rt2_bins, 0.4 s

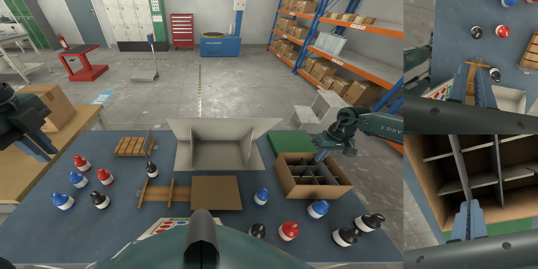R 494 -480 99, -1 -1 -100, 1 100 -1, 3. L 330 349 325, 0 0 -100, 100 0 0, 13. Base. Head 0 43. Camera 112 0 586, 73 0 -68, 0 -100 0

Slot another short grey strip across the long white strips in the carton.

0 128 128 112 128 128 128 242 128 128 128 128 128 128 226 128 128 128 128 128
